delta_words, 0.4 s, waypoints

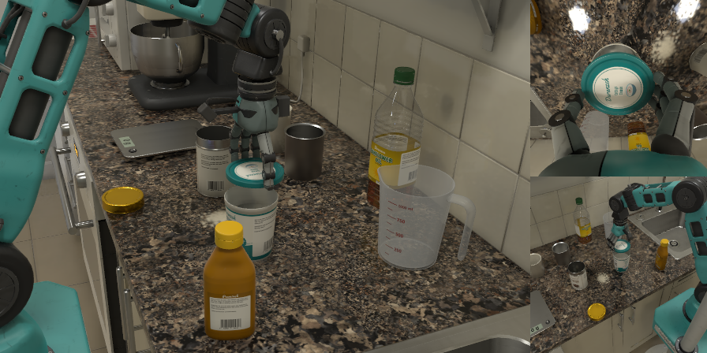R -7 452 927, 0 100 0, -37 0 93, 91, tips 0 -54 122, 19 49 123, 0 52 124, -19 47 123. Camera 611, 1 45 89, 100 -2 0

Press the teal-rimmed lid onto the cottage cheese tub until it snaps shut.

R left 4 down 18 near 3 close 15t500538498i500475500m500482502r500478500
